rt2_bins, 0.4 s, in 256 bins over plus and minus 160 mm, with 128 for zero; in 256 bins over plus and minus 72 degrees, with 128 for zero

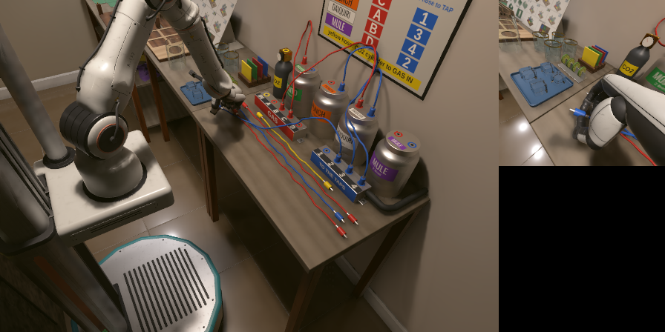R 543 342 29, -15 30 -94, 89 45 1, 1, tips 24 48 154, 26 81 157, 9 61 97, -14 57 87, -30 57 78. Base. Camera 69 -696 866, 36 59 -72, 87 -50 2

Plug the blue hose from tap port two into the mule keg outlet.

0 128 127 135 128 127 128 255 128 128 128 128 129 128 128 128 124 128 129 124 127 129 126 128 128 128
